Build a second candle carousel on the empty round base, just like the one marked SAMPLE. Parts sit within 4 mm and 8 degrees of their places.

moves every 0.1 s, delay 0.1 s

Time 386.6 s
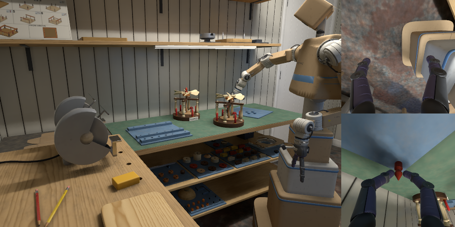C514 R628610735459591510477500403016t500485646i500518646e693510704 L655640503500600500525500597126t500575646i500426647e718562501

R501497499t500502499i500497499
R501492499t500505497i500491497
R501486499t500508495i500486494
R501481499t500509496
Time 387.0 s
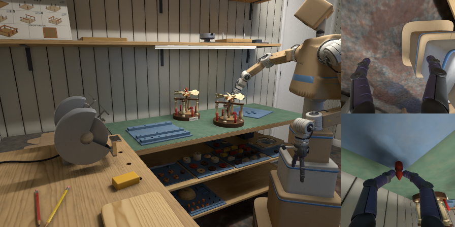C514 R628609735459591510477500403014t500487646i500517647e694509704 L655640504500600500525500597126t500575646i500426647e718562501

R501479498i500486495
R501485498
R501493499
Rt500509496
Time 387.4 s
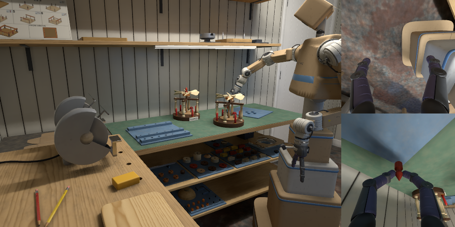C514 R628603735459591510477501403013t500487646i500516646e697505705 L655640503500600500525500597126t500575646i500426647e718562501

hold
hold
R501490495
R502481491500499500500
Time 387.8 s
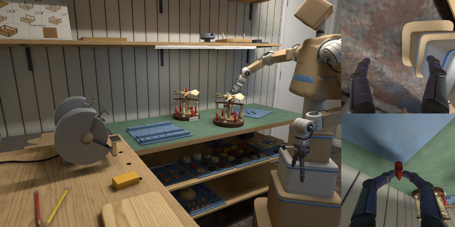C514 R628603735459591510477500403013t500487646i500516646e697505705 L655640503500600500525500597126t500575646i500426647e718562501

R504470482499498500500
R508464474499496500500
R512463466499494500500
R516464459499492500500
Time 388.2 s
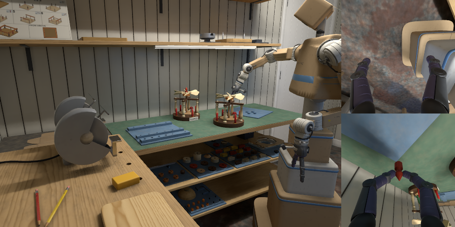C514 R630591727458591508481500402013t500487646i500516646e707499708 L655640503500600500525500597126t500575646i500426647e718562501

R516468454499491499500
R514471452499490499500
R508472451499490499500
R501472451498490499500
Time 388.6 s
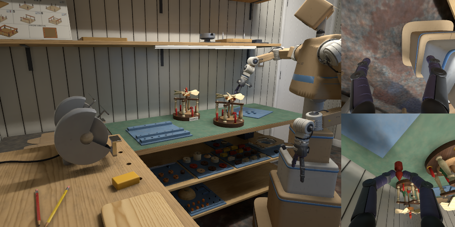C514 R636578709458591502493500400013t500487645i500516646e717497708 L655640503500600500524500597126t500575646i500426647e718562501

R493470451498490499500
R487470452499490499500e478484498
R483470452499490499500e471479496
R480471454499490499500
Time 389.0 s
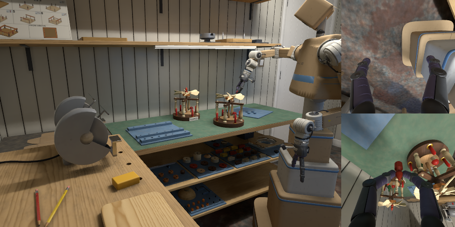C514 R632567689459591496507498400013t500487645i500516646e709491708 L655640503500600500525500597126t500575646i500426647e718562501

R478472456498490499500
R476473457498491499500
R474476455499491499500
R472480455499492499500
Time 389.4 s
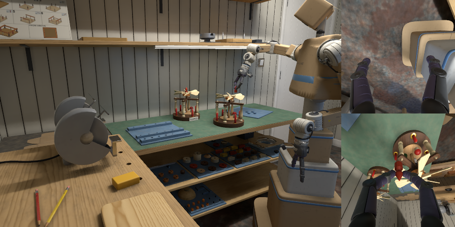C514 R622556671461591489520496402013t500487645i500516646e694483703 L655640503500600500525500597126t500575646i500426647e718562500

R472489458499493500500
R472497462499494500500e463491479
R479504472
R485507482
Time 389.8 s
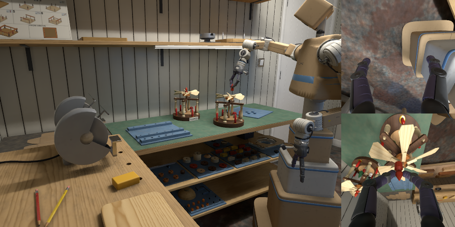C514 R610553655463592484529495404013t500487645i500516646e679479695 L655640503500600500525500597126t500575646i500426647e718562501

R493506491
hold
hold
hold
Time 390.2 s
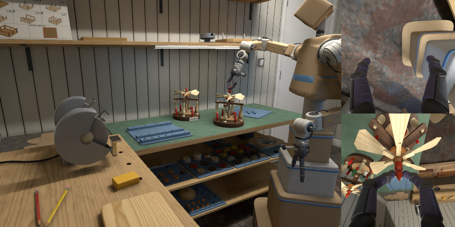C514 R607555652463592484529495405013t500487645i500516646e676479693 L655640503500600500525500597126t500575646i500426647e718562501

hold
hold
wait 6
R501502499500500501500t500513495i500479491
R500505499t500516493i500475488
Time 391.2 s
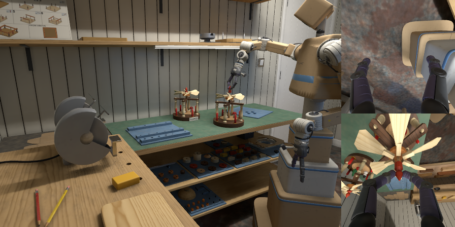C514 R607556652463591484529495405012t500487646i500516646e676480694 L655640503500600500525500597126t500575646i500426647e718562501

R500507499499500501500
R501506499i500475488
R502505499
R501503499
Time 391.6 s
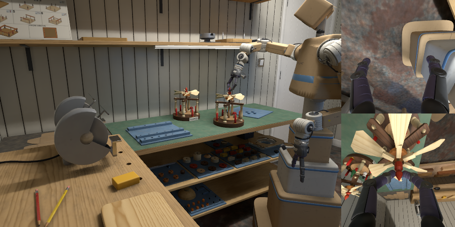C514 R607559652462591483529495405012t500487646i500516646e676482694 L655640503500600500525500597126t500575646i500426647e718562501

R501503499
R501502499
R501501499
hold
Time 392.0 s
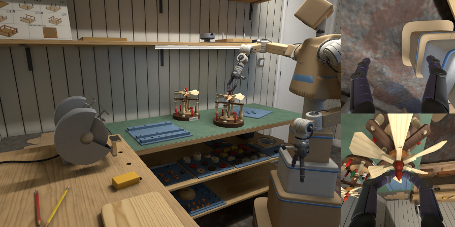C514 R607560652462591483529495405012t500487646i500516646e676483695 L655640503500600500525500597126t500575646i500426647e718562501

hold
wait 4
R501503499
R501507499
R501506499
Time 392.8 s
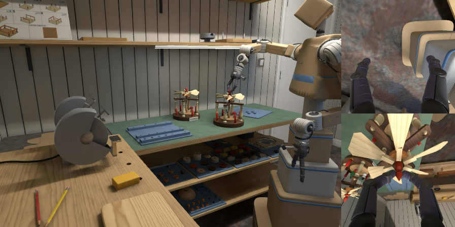C514 R607562652462591483529495405012t500487646i500516646e676484695 L655640503500600500525500597126t500575646i500426647e718562501

hold
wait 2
Rt500508497i500487495
Rt500501500i500499500
Rt500498500i500502500
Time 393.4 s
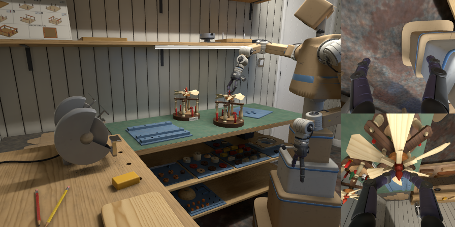C514 R607563652462591483529495405012t500487646i500516646e676484695 L655640503500600500525500597126t500575646i500426647e718562501

Rt500496500i500504500
Rt500491500i500506500
Rt500491500i500507500
Rt500494500i500503500
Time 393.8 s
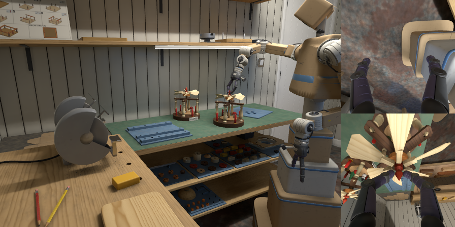C514 R607563652462591483529495405024t500480646i500521646e676484695 L655640503500600500525500597126t500575646i500426647e718562501

Rt500498500
R503497498
R508495498
R515490497
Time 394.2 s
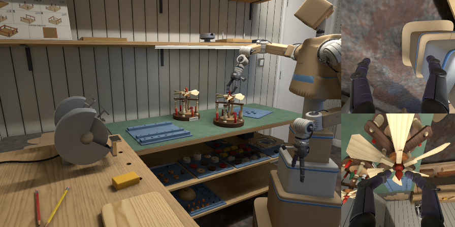C514 R608562652462591483529495405030t500476646i500523646e677484695 L655640503500600500525500597126t500575646i500426647e718562501

R523487496
R531482494
R537478493e521488508
R539477493e522485506
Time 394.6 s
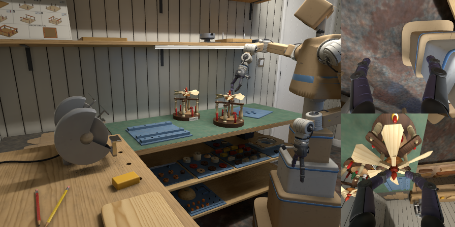C514 R618557650461591483529495405030t500476646i500523646e684481699 L655640503500600500525500597126t500575646i500426647e718562501

R539478493
R532482494
R523487495
R513492496
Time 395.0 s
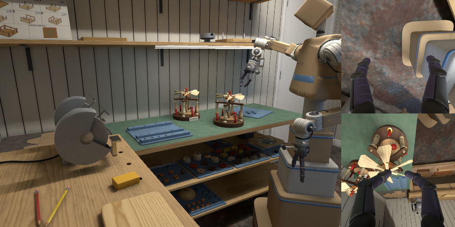C514 R632549648461591483529495405030t500476646i500523646e692477701 L655640503500600500524500597126t500575646i500426647e718562500

R506496498
hold
hold
R501498498
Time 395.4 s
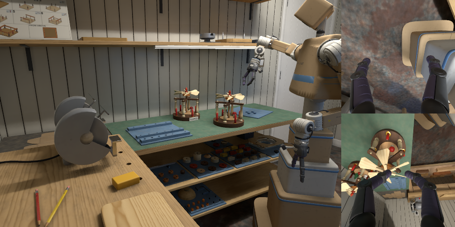C514 R634548648462591483529495405030t500476646i500523646e693477701 L655640503500600500525500597126t500575646i500426647e718562500

hold
hold
hold
hold
hold
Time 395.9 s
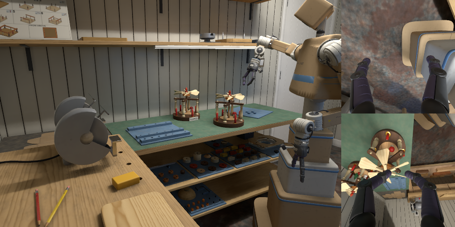C514 R634548648462591483529495405030t500476646i500523646e693476701 L655640503500600500525500597126t500575646i500426647e718562500

hold
hold
hold
hold
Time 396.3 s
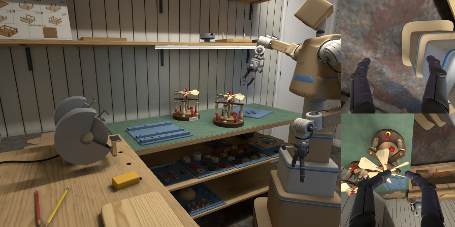C514 R634548648462591483529495405030t500476646i500523646e693476701 L655640503500600500525500597126t500575646i500426647e718562500

done
